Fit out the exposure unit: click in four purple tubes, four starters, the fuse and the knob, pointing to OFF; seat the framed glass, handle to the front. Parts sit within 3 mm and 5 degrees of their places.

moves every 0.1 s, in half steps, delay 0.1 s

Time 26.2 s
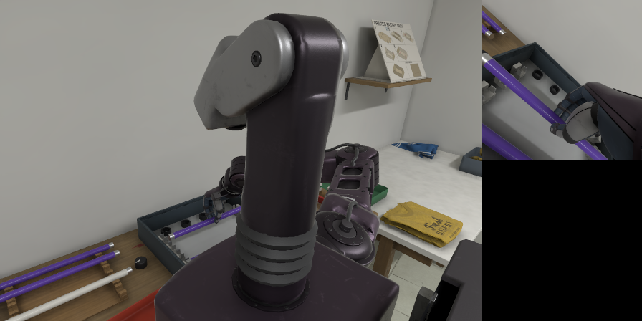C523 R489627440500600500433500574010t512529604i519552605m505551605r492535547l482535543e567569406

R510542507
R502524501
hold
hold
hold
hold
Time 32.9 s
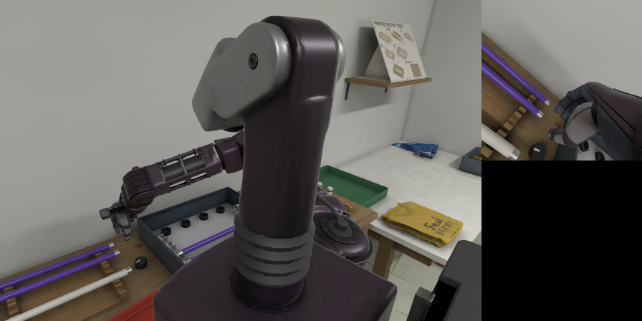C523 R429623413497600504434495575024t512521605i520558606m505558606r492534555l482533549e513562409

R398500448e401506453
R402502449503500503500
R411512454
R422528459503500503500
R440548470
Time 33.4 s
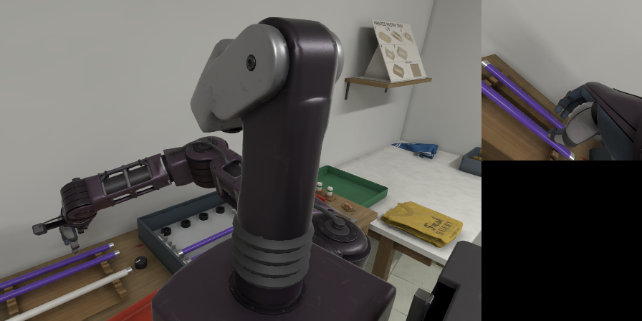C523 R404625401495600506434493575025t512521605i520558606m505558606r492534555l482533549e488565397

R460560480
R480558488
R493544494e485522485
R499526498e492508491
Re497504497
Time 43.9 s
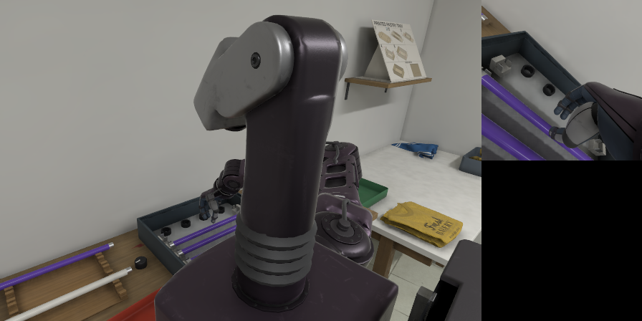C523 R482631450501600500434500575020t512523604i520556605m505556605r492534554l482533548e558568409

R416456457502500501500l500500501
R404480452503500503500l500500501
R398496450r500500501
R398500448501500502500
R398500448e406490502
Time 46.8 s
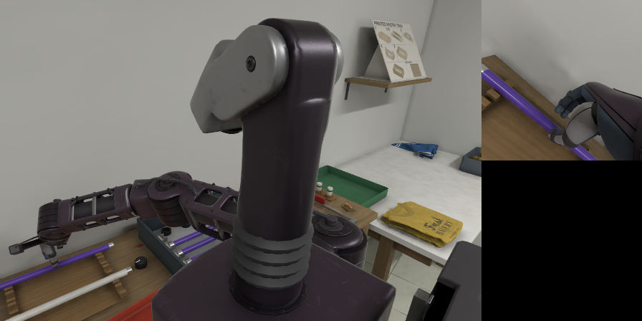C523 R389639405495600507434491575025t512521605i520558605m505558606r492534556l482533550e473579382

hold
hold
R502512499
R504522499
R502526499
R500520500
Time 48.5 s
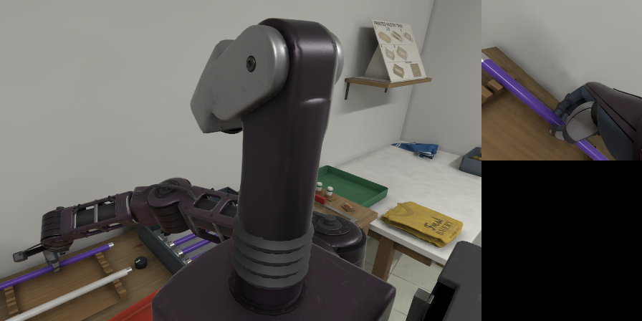C523 R390644406495600507434491575012t513526605i520551606m505551605r492534555l482533550e473582381

R502456499t503523490i498488495m500490495l501500498
R513430504t503524490i497487495r500500498l500500498
R527416514m499489495r500500498l500500498
R550424529498500499500r500500498l500500498
R573446544496500499500
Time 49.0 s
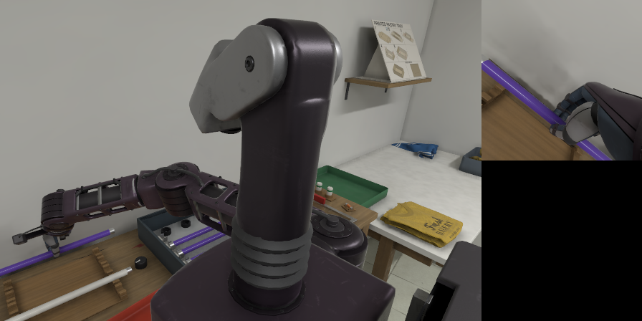C523 R393629408494600507434491575010t513528604i519550606m505550605r492534551l482533546e480572391

R588472554497500497500t503523490r499500498l500501498e583464567
R596490559
R596498557499500498500t502523490m500491496r500500498
R596500557497500497500
R594498556
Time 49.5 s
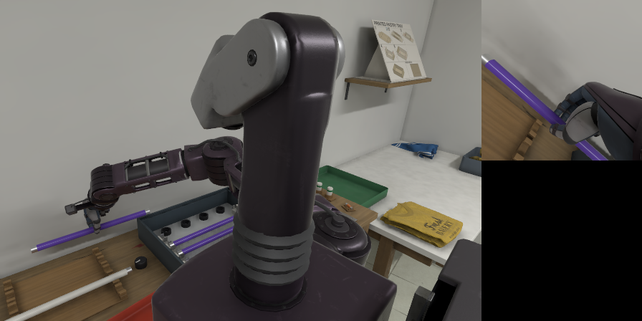C523 R414624421496600505434493575010t513528604i519551606m504550605r492534549l482534544e498566404

R594498558497498497500i499486494m500490495r500501499l500501499e589492532
R594500556e587492525
R594498556499500498500e588496519
R596498557499500498500e587502515
R596498557497500497500t502524490i498487495r499501499e583502509
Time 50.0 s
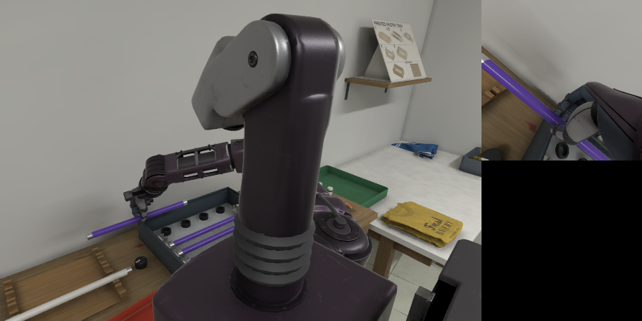C523 R439624436497600503434496575010t512528604i520550605m504550605r492535548l482535543e522565412

R594500556e578500504
R594498558499500498500
R592500556499500498500
R587504552497500497500
R573524542
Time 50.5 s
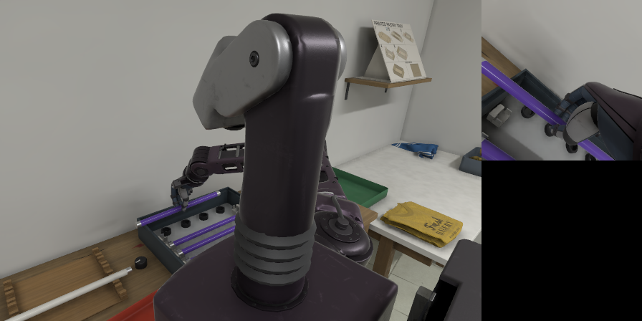C523 R464624452499600501433499574010t512528604i520550605m504551605r491536547l482535543e543566413

R551542531t503523490i498488495r500501500
R529548516
R513542506
R502524499
hold
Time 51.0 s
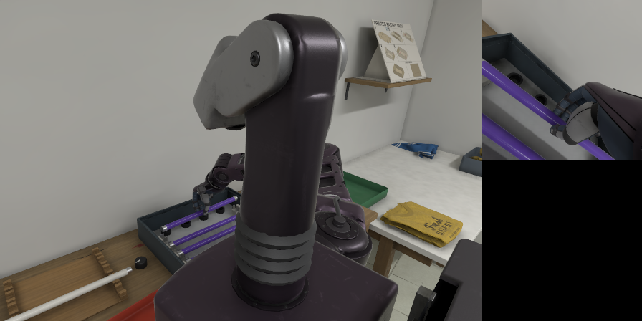C523 R476634459500600499433500574010t511528604i521550605m504551605r491536547l482535543e549571412

hold
hold
hold
R501500496502502501500
R499504496502506501500
R499506496500508500500
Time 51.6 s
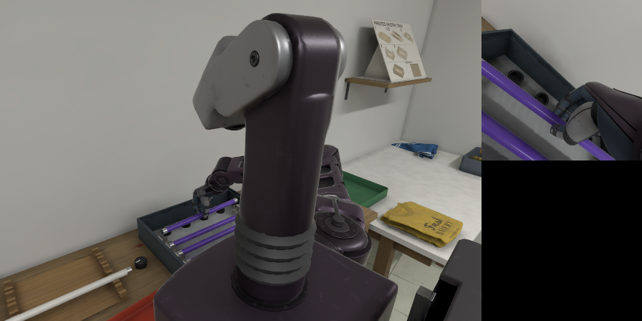C523 R476635459500600500435500576010t511528604i521550605m504551605r491536547l482535543e549571412

R499506496501506498500
R499512498501504498500t504523490i497488495
R501518498
R501522498e495502503
R501522496
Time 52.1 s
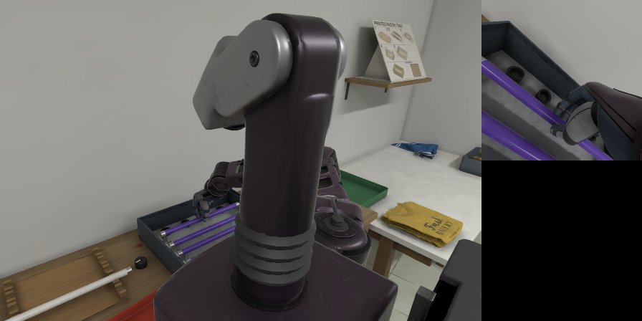C523 R476639459501600500437500578010t512528604i520550605m504551605r491536547l482535543e548572412

R499512498t504524489i498487494
hold
hold
Rt503519493i497490497m500492497
R498498499t501507498i499497499m500497499
R498494499t500499500i500501500m500501500
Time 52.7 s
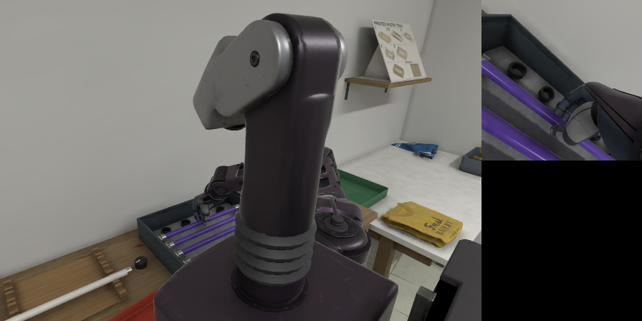C523 R476641459501600500437500578011t512527604i520550605m504551605r491536547l482535543e547573412

R498488499t500497500i501503500m500503500
R498478499t500497500i500504500m500504500
R500474500i500503500
R501482498m500501500
Rt501499500i500501500m500501500r500500503l500499503
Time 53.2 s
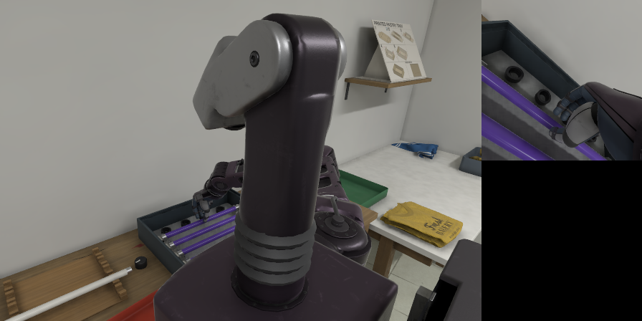C523 R476638459501600500437500578018t511524604i520554605m504555605r491536547l482535543e547572412

Ri500501500m501501500r500498505
Ri500501500r501497504l500498505
Rt501504500i500496500m501495500r500498506l501499505
R501500498m500495500
R501504496i500496500m500495500
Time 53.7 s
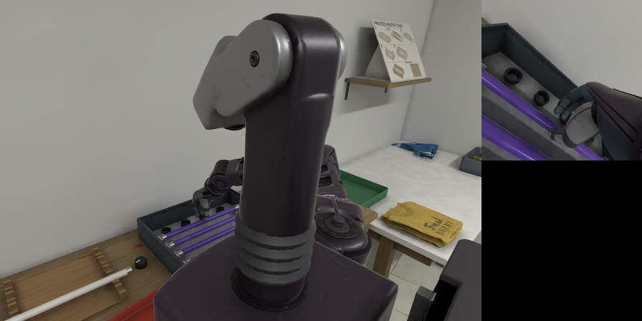C523 R476637459501600500437500578016t513524604i520553605m505553605r492533554l482533549e548571412

R502504494t500503500i500495500m500495500
R502504494t500503500
R501508496
R501512498t500503500
R499516498i499498499m500498499
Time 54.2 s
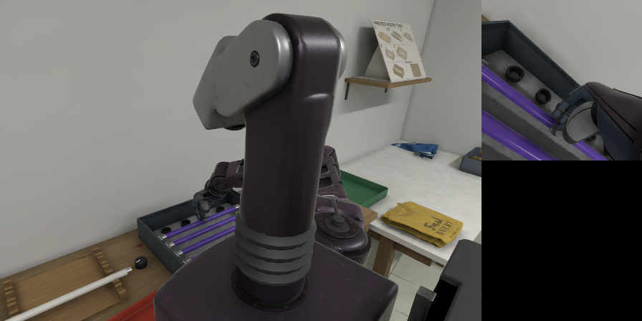C523 R476638459501600500437500578006t513529604i520547605m505548605r491534556l482533550e548572412

R501520496t500506498i499497499m500496498r500500499l500500499
R501522496t501506498r500500498l500500498
R501526498
Rr500500498
Rr500501499
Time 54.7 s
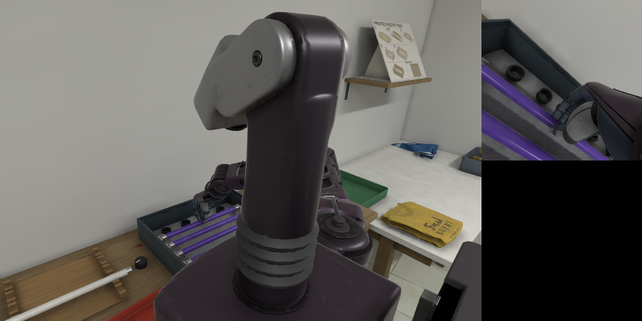C523 R476639459500600501437499578006t512529604i520546605m506548605r491534554l482533549e547573412

R502526499
hold
R502524499t501504499m500497499
R502514499t500501500i500499500m500499500
R502504499t500499500i500501500m500501500
R501496498t500497500i500503500m500503500
R501486496t500495500i500506500m500506500
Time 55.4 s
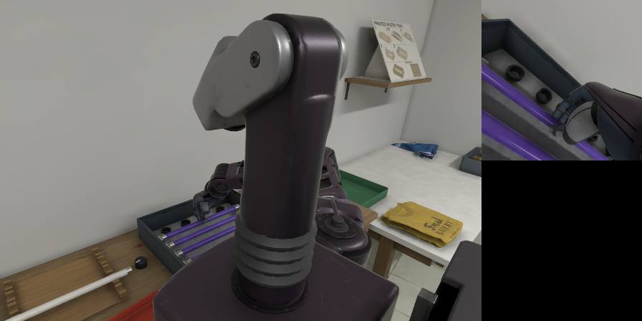C523 R476639459500600500437500578007t512528604i520547605m506548605r492534553l482533548e548573412

R501466496t500491500i501511500m500510500r500500501l500500501
R502446492t500494500i500509500m500507500
R505440474t500497501r500500502e527474493
R511448455m500501501l500500501e531476492
R512466451
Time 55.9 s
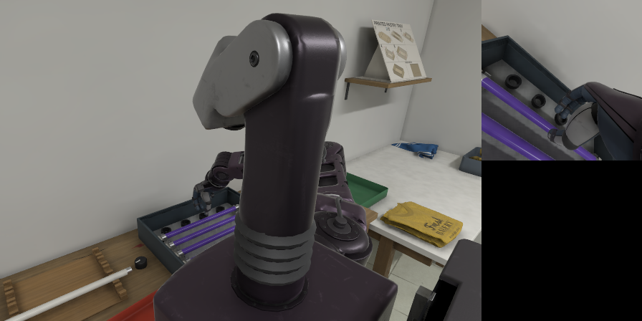C523 R478627455501600501437500578025t512520604i520558605m506558605r492534555l482533549e553568411

R510486459
R505496476
R501500490
hold
hold
hold
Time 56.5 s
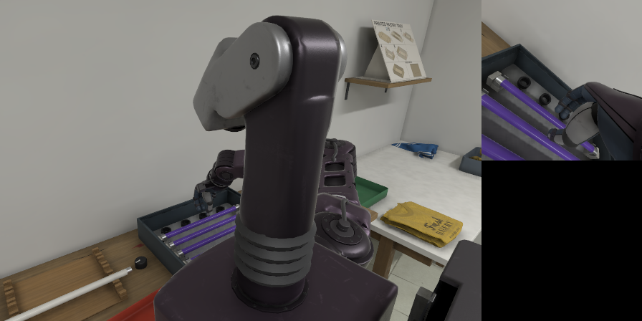C523 R479626449501600500437500578025t512521605i520558605m506558606r492534555l482533550e556567410

hold
Rt500497501i499504502m499497498
Rt500487501i498515502m499486488
Rt500477500i495524500m499479472
Rt500473498i494525497m500484467
Ri495517497m500493471
Rm501498486
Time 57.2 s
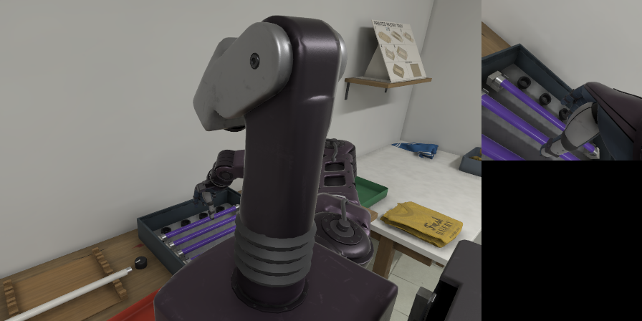C523 R479626449501600500437500578056t512493604i514587604m505537570r492534555l482533550e556567410

Rt501496499m500498494
Rm500500497
Rm500501497
B499496502
B498490505
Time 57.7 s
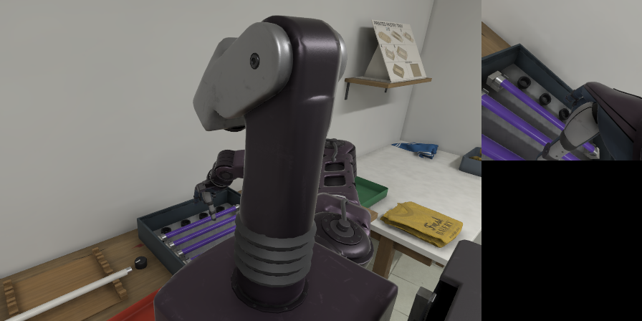C523 R479626449501600500437500578061t513490603i513589604m505537563r492534555l482533550e556567410

B496482509
B495474512
B493467516
B492461519
B491456521
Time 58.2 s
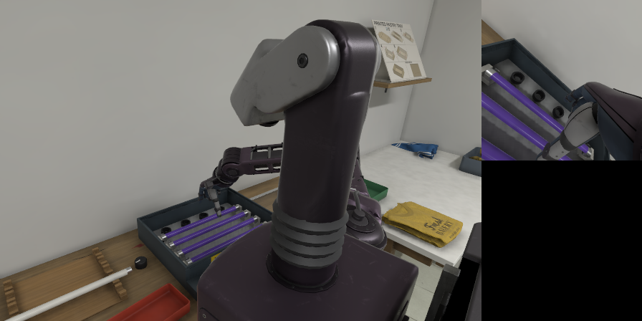C523 R483626455501600500434500575061t513490603i513589604m505537562r492534555l482533550e561567418

B491451524
B490447526
B489443528
B489441528
B489440529
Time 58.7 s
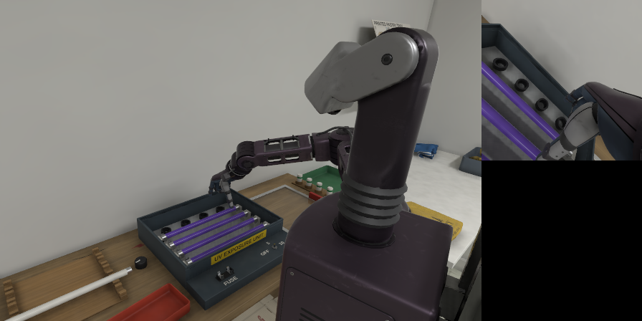C523 R490626468501600500427500568061t513490603i513589604m505537562r492534555l482533550e571567437

B489440529
B489440530
B489441529
B489444527
B489447525
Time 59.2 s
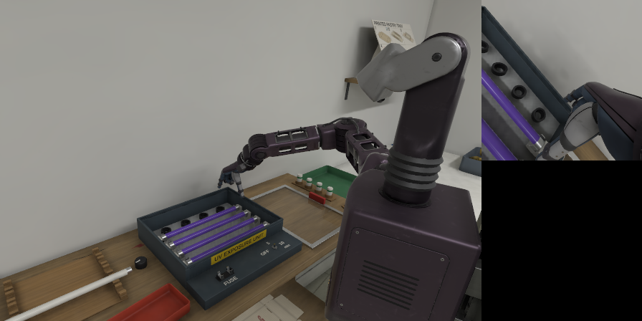C523 R498626484501600500420500560061t513490603i513589604m505537562r492534555l482533550e581567462

B490452524
B492457522
B493462519
B494468515
B495475512
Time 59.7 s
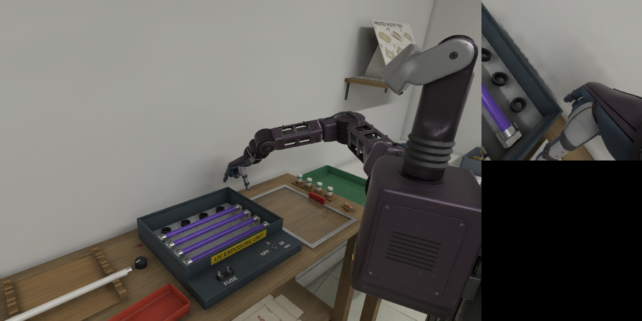C523 R502626497501600500415500553061t513490603i513589604m505537562r492534555l482533550e588567485

B496483508
B498491505
hold
hold
hold
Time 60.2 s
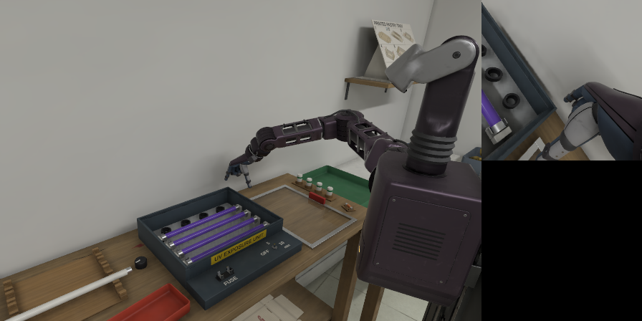C523 R502626499501600501414500551061t513490603i513589604m505537562r492534555l482533550e588567489

hold
hold
hold
hold
R521498514t500503501i500497501
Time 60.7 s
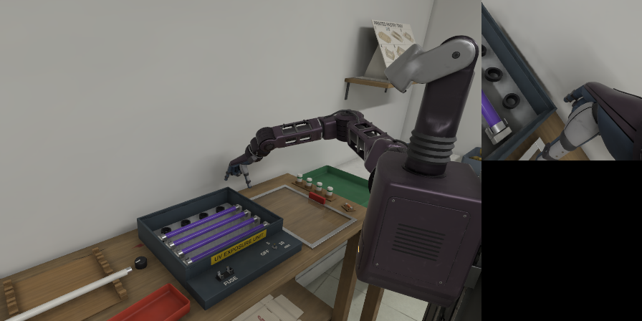C523 R502626499501600500414500551061t513490603i513589604m505537562r492534555l482533550e589567489

R544498534500498500500t500511501i500488501
R567498550500496500500t500511501
R580498560500494500500t500513500i500487500
R587498567500494500500t499510500i499487500
R587498567500494500500t500512500i500486500
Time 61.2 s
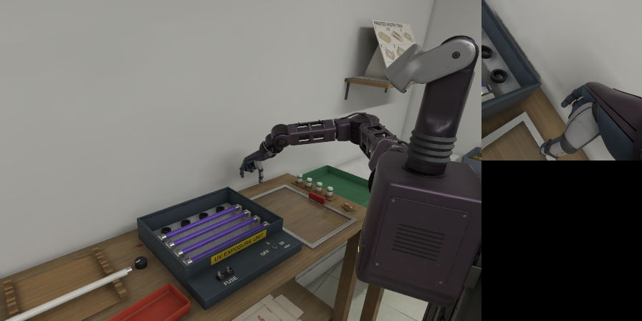C523 R517626511501600500413500549040t513503605i513574605m505537562r492534555l482533550e601570489

R585498566t500503500i500498500
R587498567500496500500t501514499i501489499m500500499r500500499l501500499
R588498569500494500500t500502500i500497500m500499500r500499500l501500500
R588498569500494500500t500503500
R588500569500494500500t500506499i500493499
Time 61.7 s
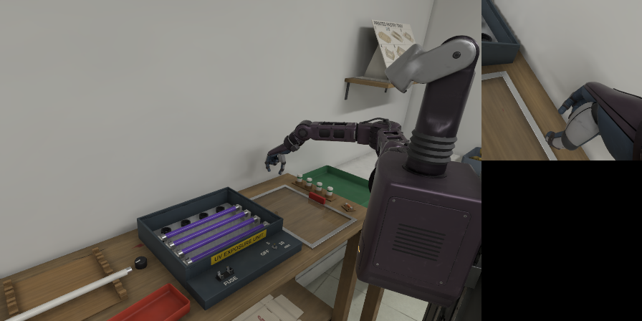C523 R543625531500600500410500544022t513515605i513562605m505536562r492534555l482533550e619574485

R587498567502494501500t501522495i502478494m500500498r500500498l500500499
R585498566502494499500t500506499i500495499m500501500r500501500l500499500
R582504563501494498500t499495501i499508502r500500501l500500501
R569520555l500500501
R552536542502496501500
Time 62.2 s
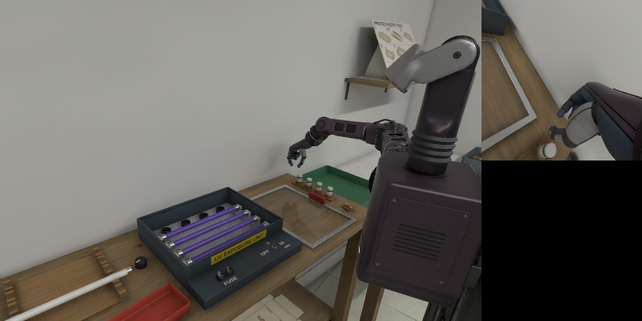C523 R563626547500600499408500540013t513522604i513557605m505537562r492534555l482533550e621574484

R531542523502498499500i500503500
R514538510
R502524501
R499508498
hold
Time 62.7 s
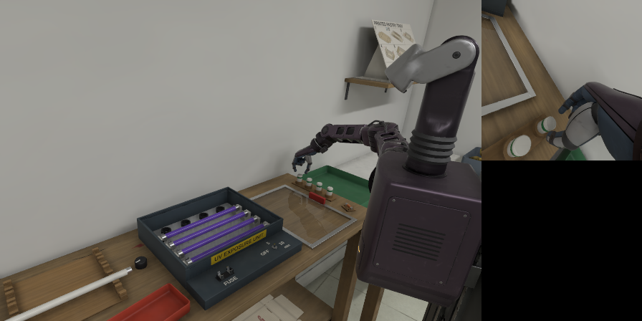C523 R569635552500600500408500539020t512517605i513562605m505537562r492533556l482533550e617575486

hold
hold
hold
R495498495
hold
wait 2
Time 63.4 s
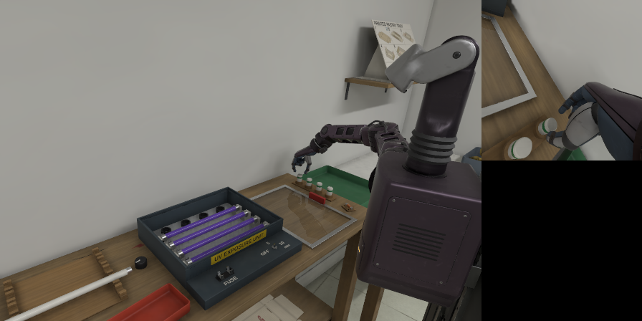C523 R568635552500600500408500539020t512517605i513562605m505537562r492533556l482533550e617575486

R501512496
R501526498
R501528498
R499522498
R499512498
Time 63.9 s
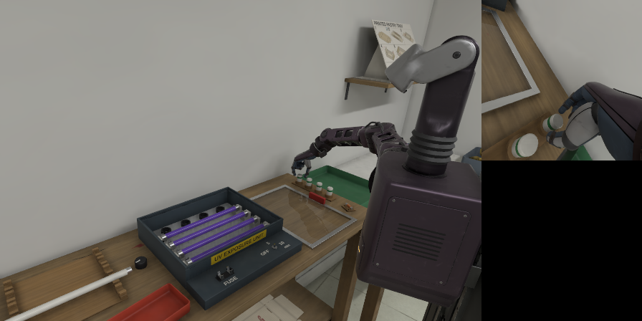C523 R568640552500600500408500539020t512517605i513562605m505537562r492533556l482533550e615575486

hold
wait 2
Rt500506500i500489500
hold
Rt500506500i500494500
Rt500505500i500497500
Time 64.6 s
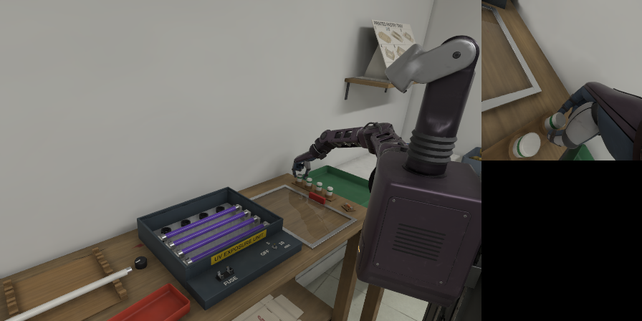C523 R568641552500600500408500539013t512521605i513555606m505537562r492533556l482533550e614576487

Rt501502499i501496499
Rt501505498i501491497m500500499r500500499l500500499
Rt501506498i502490497m500500497r500500497l501500498
Rt500508498
R499486496i501492498m500500497l501500498
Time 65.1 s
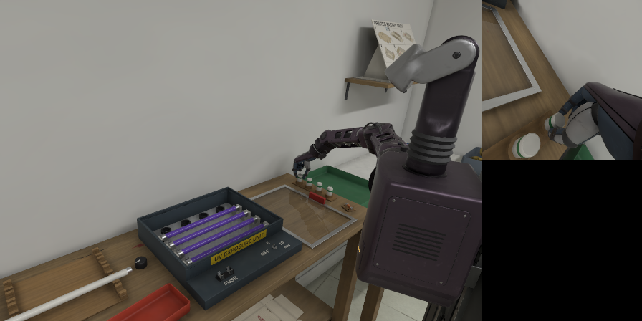C523 R568641552500600500408500539010t513522604i513552605m505537561r492533555l482533549e614576487

R499466496t501509498m500500497r500500498l500500498
R496440493r500500498l500500498
R487418486i501491497m500500497r500500498l500500498
R471416471500496500500t501510498r500500498l500500498
R447432452500490500500t501511498i501490497m500500498r500500498
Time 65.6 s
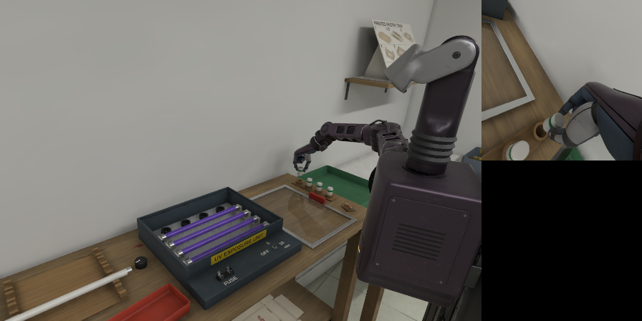C523 R567630551500600500408500539009t512522604i513551605m505537557r492533551l482533546e619574485

R426458437500484500500t502513497i502489496m500500498r500500498l500501498
R417482428500482500500t501514496i502487495m500500498r500501498
R414496423498482499500t502515496i503485495m500500498
R412498423500484500500t502516495i503484494m500501498l500501499
R412498423500484500500r500501499
